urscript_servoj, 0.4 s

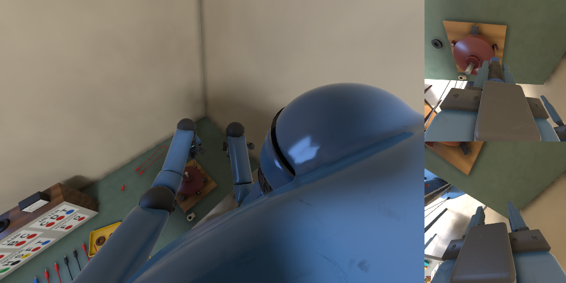R joints 31 -4 117 0 -112 -80, 351 -379 200, 0 0 -100, 75 -66 0, 52. L joints -47 45 45 0 -90 42, 485 -227 211, 0 0 -100, -9 -100 0, 30. Torso joints 817. Base. Camera 86 -45 951, 44 -35 -83, -62 -78 0
servoj([0.5441, -0.0780, 2.0398, 0.0014, -1.9600, -1.3991]) # right
rq_move(113) # right
servoj([-0.8285, 0.7846, 0.7881, 0.0016, -1.5709, 0.7356]) # left
rq_move(174) # left
set_torso([0.817])
set_base([0.000, 0.000, 0.0000])

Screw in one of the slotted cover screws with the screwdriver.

servoj([0.5441, -0.0771, 2.0390, 0.0015, -1.9602, -1.3991]) # right
servoj([-0.8299, 0.7897, 0.7743, 0.0014, -1.5634, -0.2279]) # left
rq_move(200) # left
set_base([0.000, 0.000, -0.0001])
